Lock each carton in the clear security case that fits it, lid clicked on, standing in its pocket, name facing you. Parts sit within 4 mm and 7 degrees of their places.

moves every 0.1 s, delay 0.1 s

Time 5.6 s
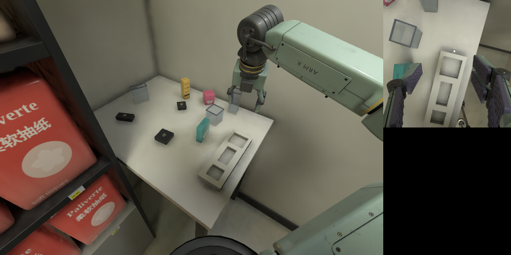C545 R539594370515595528590499456075e580552282 E518545

R470521540507515497500
R471521539506513497500
R473520536506511497500
R479516529505507498500
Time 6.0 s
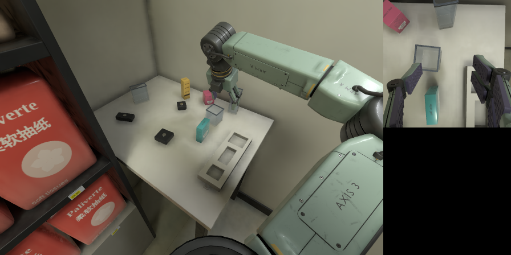C545 R526604388526591532578499437075e568552300 E518545

R486510519503504499500
R494504509
hold
R500500500
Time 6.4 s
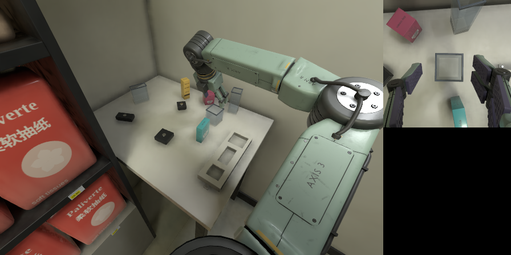C545 R522607393528590533576500435075e564553305 E518545

hold
R500502500
R503510500500501499500
R506520500
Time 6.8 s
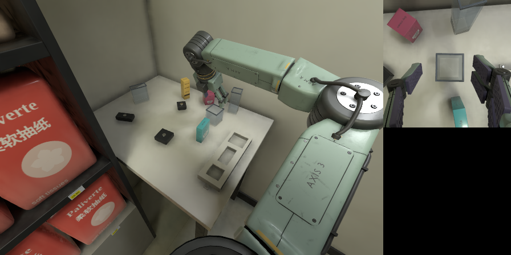C545 R522607393528590533576500435075e564554305 E518545

R505528501
R503531500
R501526500
R500517500
